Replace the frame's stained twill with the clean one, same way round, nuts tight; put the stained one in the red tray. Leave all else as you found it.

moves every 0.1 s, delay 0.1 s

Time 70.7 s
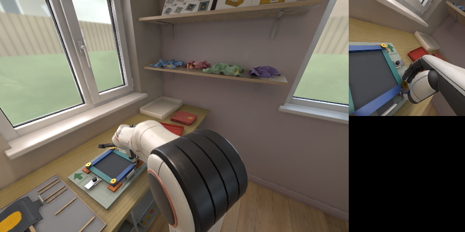C529 R444643388499600500504500600030t521541677i534592678m509592678r486557594l469556584e504535280

R500500500500537499500
R500500500500543499500
R500501499500543499500
R500501499499526499500
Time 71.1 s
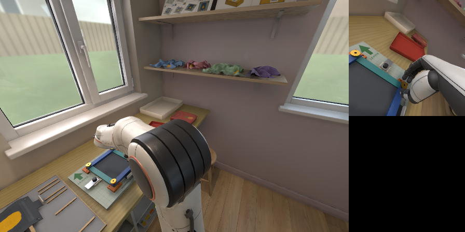C529 R444643388499600502561499579030t521541677i534592678m509592678r486557594l469556584e494537290

R500501499
hold
hold
Rt500504500i500495500m500497501
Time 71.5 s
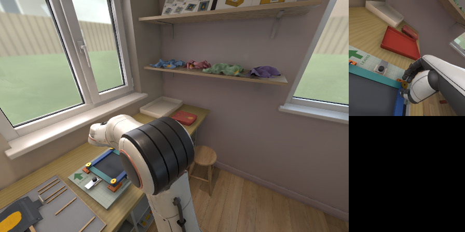C529 R444643388500600500567500575030t521541677i534592678m509592678r486557594l469556584e492538292

Rt500506500i500494500m500496501
Ri500494500m500495500
Rt500501500i500494500m500494500
Rt500503499i500498499m500498499
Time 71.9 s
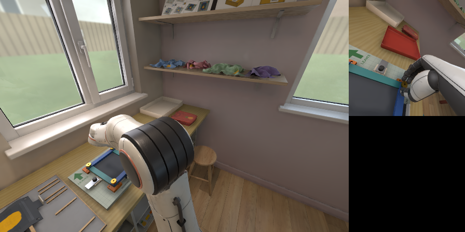C529 R444643388500600500566500575020t521545677i534586679m509586678r486557594l469556584e492538292

Rt501510497i499496498m500497498r500501497l501500498
R500500499t502517495i499494497m499495497r500500496l501501496
Rt502518494i498492497m499494497r500500496
Rt501511497i499494498m500496498r500500496l501501496
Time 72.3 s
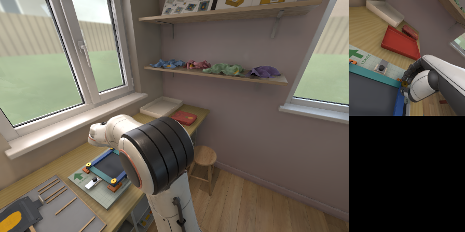C529 R444643388500600500566500575016t521548676i534586678m508585677r486557590l470557581e492538292

Rr500500496l501501497
Rr500500496l500501497
R501499500r499501496l500501497
R501499500500496500500t501510497r499501496l500501497
